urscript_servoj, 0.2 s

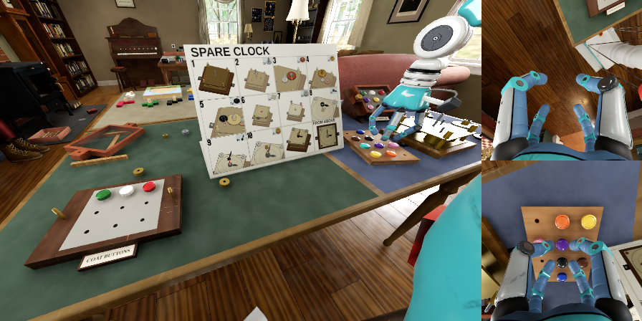R joints 27 114 -75 105 109 -41 -18, 224 -626 58, -1 1 -100, 98 19 -1, 35, tips 0 -24 123, 24 0 123, 0 24 123, -24 0 123. L joints 83 85 -55 116 -69 102 -36, 375 333 336, 0 0 -100, 0 -100 0, 61, tips 0 37 123, 37 0 123, 0 -37 123, -37 0 123. Torso joints 444. Base. Head -37 37. Camera 146 -53 271, 64 -48 -60, -60 -80 0
servoj([0.4641, 1.9914, -1.3031, 1.8390, 1.8994, -0.7104, -0.3149]) # right
rq_move(185) # right
set_thumb([0.000, -0.024, 0.123]) # right
set_index([0.024, 0.000, 0.123]) # right
set_middle([0.000, 0.024, 0.123]) # right
set_ring([-0.024, 0.000, 0.123]) # right
servoj([1.4494, 1.4772, -0.9537, 2.0294, -1.1992, 1.7886, -0.6228]) # left
rq_move(131) # left
set_thumb([0.000, 0.037, 0.123]) # left
set_index([0.037, 0.000, 0.123]) # left
set_middle([0.000, -0.037, 0.123]) # left
set_ring([-0.037, 0.000, 0.123]) # left
set_torso([0.444])
set_base([0.000, 0.000, 0.0000])
set_head([-0.6442, 0.6459])

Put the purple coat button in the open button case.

servoj([0.4534, 1.9634, -1.3108, 1.8198, 1.8879, -0.6905, -0.3086]) # right
rq_move(129) # left
set_index([0.038, 0.000, 0.123]) # left
set_middle([0.000, -0.038, 0.123]) # left
set_ring([-0.038, 0.000, 0.123]) # left
set_base([0.000, 0.000, 0.0005])
set_head([-0.6416, 0.6462])
